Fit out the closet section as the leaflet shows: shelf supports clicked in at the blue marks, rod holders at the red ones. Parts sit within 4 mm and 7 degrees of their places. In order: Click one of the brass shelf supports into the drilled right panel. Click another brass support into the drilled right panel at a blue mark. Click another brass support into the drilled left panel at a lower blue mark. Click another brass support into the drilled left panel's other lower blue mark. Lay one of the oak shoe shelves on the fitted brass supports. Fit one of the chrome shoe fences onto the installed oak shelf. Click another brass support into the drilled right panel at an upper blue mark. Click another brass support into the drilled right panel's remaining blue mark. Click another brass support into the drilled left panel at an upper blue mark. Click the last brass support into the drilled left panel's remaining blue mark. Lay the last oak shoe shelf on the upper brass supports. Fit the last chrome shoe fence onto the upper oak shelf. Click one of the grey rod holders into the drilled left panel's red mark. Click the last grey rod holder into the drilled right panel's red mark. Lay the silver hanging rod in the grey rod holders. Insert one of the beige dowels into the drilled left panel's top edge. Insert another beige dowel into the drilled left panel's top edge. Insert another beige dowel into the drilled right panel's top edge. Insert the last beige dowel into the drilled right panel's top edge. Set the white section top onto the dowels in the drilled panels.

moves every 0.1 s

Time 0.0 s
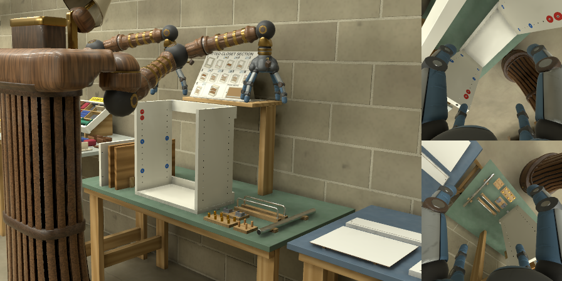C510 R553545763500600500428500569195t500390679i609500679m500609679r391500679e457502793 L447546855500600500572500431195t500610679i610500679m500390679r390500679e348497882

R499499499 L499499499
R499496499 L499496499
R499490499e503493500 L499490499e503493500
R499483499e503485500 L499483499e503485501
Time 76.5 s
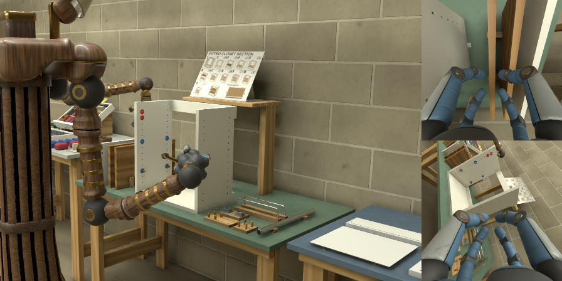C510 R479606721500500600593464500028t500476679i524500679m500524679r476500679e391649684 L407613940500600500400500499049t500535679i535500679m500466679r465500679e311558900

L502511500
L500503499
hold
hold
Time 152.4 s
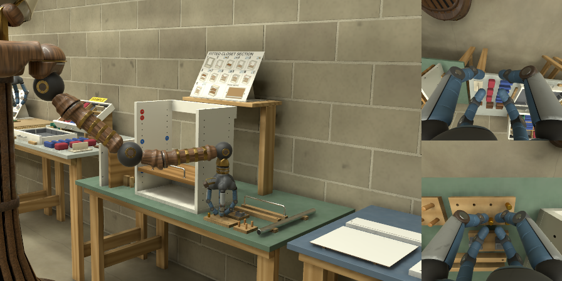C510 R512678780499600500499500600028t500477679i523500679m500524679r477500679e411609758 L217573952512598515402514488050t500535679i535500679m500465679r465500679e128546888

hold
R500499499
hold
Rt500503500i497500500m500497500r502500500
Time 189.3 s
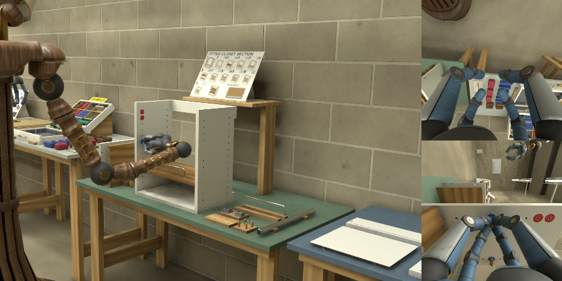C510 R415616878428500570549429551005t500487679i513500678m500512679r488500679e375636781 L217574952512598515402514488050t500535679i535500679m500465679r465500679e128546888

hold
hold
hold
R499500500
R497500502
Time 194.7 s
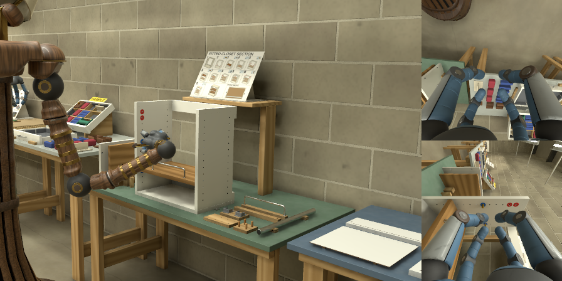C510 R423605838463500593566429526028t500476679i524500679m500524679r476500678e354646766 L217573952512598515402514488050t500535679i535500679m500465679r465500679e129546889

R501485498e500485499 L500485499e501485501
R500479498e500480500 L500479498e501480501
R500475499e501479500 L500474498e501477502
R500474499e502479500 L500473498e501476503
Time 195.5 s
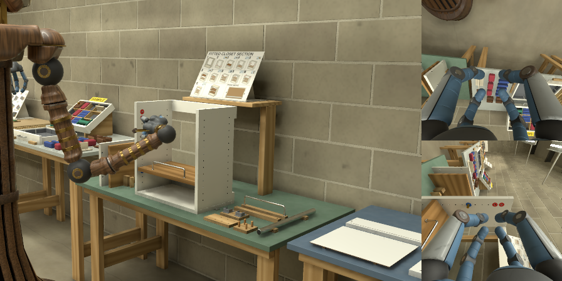C510 R423587838463500593566429526028t500476679i524500679m500524679r476500678e355629766 L217555952512598515402514488050t500535679i535500679m500465679r465500679e129528889

R500480498e500480500 L500479498e501480501
R501481498e500480501 L500480498e501480501
R501482498e499480501 L500481498e501481501
R500484499e498480500 L500484498e500483500
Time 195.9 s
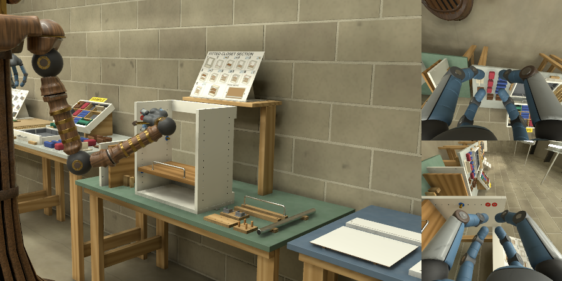C510 R423579838463500593566429526028t500476679i524500679m500524679r476500678e355620766 L217546952512598515402514488050t500535679i535500679m500465679r465500679e129519889

R500491499e498487499 L500490498e500489500
hold
hold
L501498499
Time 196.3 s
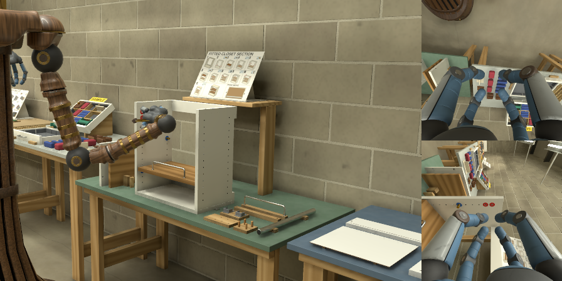C510 R423577838463500593566429526028t500476679i524500679m500524679r476500678e354616766 L217544952512598515402514488050t500535679i535500679m500465679r465500679e129517889

hold
R500499498
B500498499
B502491494
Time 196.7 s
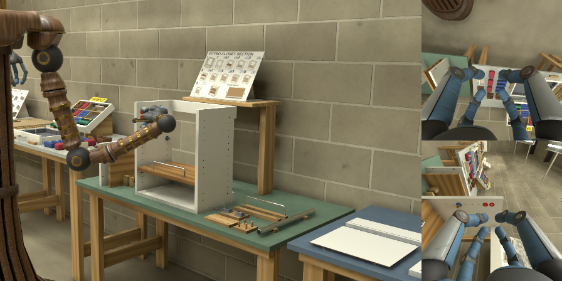C510 R423576838463500593566429526028t500476679i524500679m500524679r476500678e354616765 L217544952513598515402514488050t500535679i535500679m500465679r465500679e129517889

B503480487
B505470481
B506461476
B507452471
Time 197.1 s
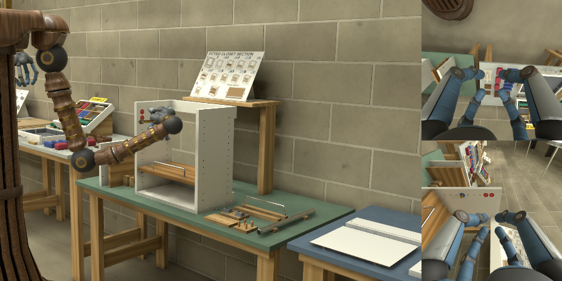C510 R437576823468500595567429523028t500476679i524500679m500524679r476500678e365616754 L238544948514598514401515493050t500535679i535500679m500465679r465500679e146516891

B508446467
B508441464
B508438461
B509436460
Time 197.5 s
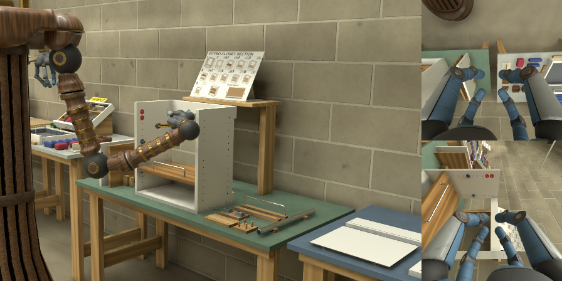C510 R460576795477500597569429516028t500476679i524500679m500524679r476500678e383616730 L274544939515598513401514503050t500535679i535500679m500465679r465500679e181517889

B509436460
B508437460
B508440462
B508445466
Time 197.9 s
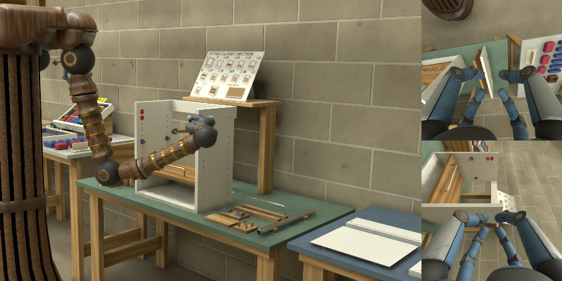C510 R485577755489500599570429507028t500476679i524500679m500524679r476500678e400616702 L318544921516598511402514515050t500535679i535500679m500465679r465500679e219517884

B507452470
B506460474
B505468479
B504477486
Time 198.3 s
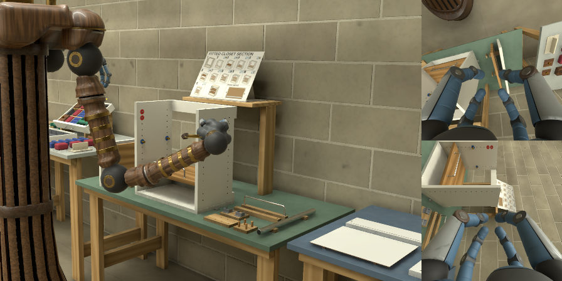C510 R500577723499500600571429501028t500476679i524500679m500524679r476500678e409616681 L350544904517598510404514524050t500535679i535500679m500465679r465500679e244517878

B502488492
hold
hold
hold
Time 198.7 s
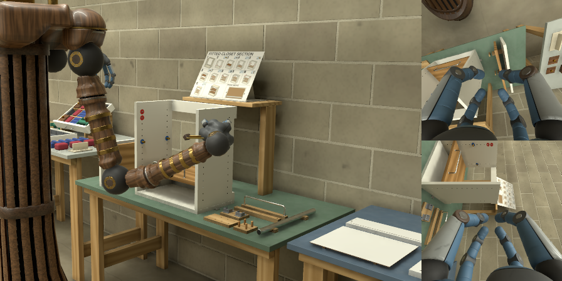C510 R502576719500500600571429500028t500476679i524500679m500524679r476500678e410616678 L354544902517598510404514526050t500535679i535500679m500465679r465500679e248517877

hold
hold
hold
hold
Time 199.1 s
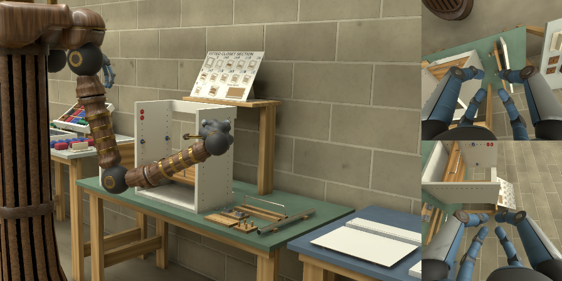C510 R502576719500500600571429500028t500476679i524500679m500524679r476500678e410616678 L354544902517598509404514526050t500535679i535500679m500465679r465500679e248517877

hold
hold
L506507505500499501500
L514516512499498502500
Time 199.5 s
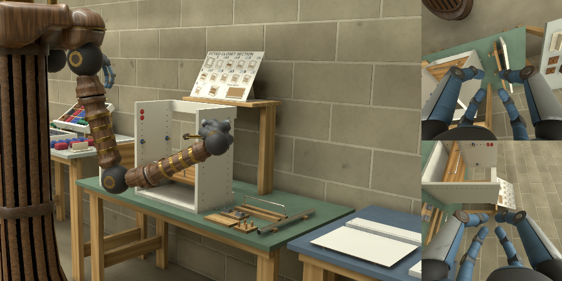C510 R501576719500500600571429500028t500476679i524500679m500524679r476500678e410616678 L355545903517598510404514525050t500535679i535500679m500465679r465500679e249517878

L522524519498497503500
L527531524498497503500
L529535526498496503500e531508520
L529536527498495504500e533507520
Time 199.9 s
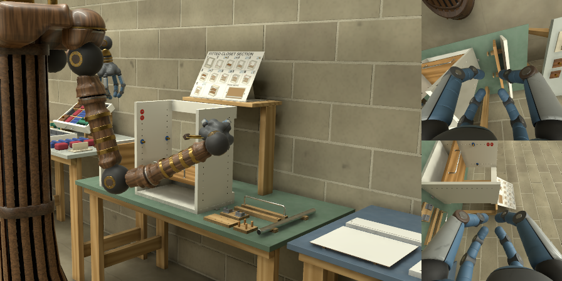C510 R502576719500500600571429500028t500476679i524500679m500524679r476500678e410616678 L366559914511599505402510520050t500535679i535500679m500465679r465500679e261521887

L529537528499496504500e535509519
L529538529499496503500e536511517
L528538529499495503500
L527539528500495503500
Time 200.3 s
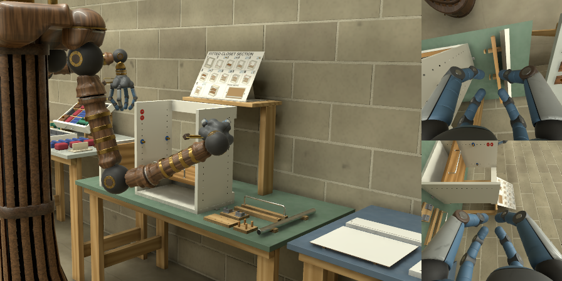C510 R502576719500500600571429500028t500476679i524500679m500524679r476500678e410616678 L379577927505600502401505513050t500535679i535500679m500465679r465500679e278525894

L526541528500495502500
L524542528500495502500e535514509
L521542529500495501500e533513507
L519542528501495501500e533515505
